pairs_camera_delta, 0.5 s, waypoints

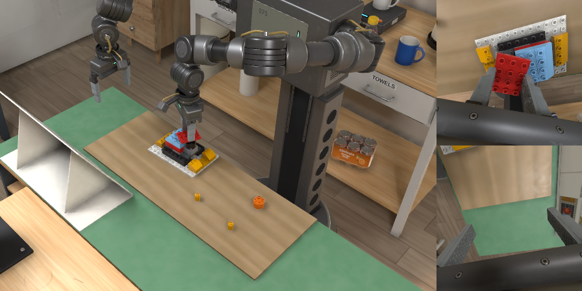R -328 -174 1665, -3 75 66, -63 50 -59, 110. L -91 -40 1625, -2 75 66, -39 -62 69, 41. Base. Camera 1172, 3 -75 -66

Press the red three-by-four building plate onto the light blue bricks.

R: position x=+0 y=+0 z=+0 | L: position x=-25 y=-11 z=+35 rotation rx=+0.7 ry=-20.7 rz=-18.0 grip=-10 | base forward=+0 left=+0 turn_left=+0.0
